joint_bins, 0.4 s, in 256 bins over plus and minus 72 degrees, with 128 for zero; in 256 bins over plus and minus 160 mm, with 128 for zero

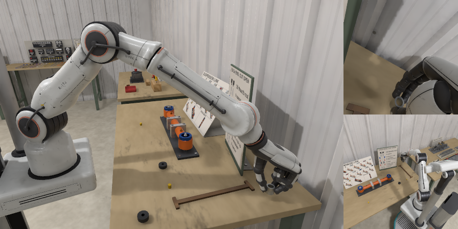R joints 34 41 83 16 24 -38, 707 -381 57, 0 0 -100, 93 -36 0, 16, tips 21 48 177, 34 85 178, 9 85 178, -14 59 80, -31 59 73. Torso joints 529. Base. Camera 201 -772 549, 36 85 -38, 92 -40 -3

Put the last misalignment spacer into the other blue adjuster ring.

126 104 160 138 119 124 2 128 128 128 128 127 128 127 127 128 128 129 128 128 128 128 128 128 128 128
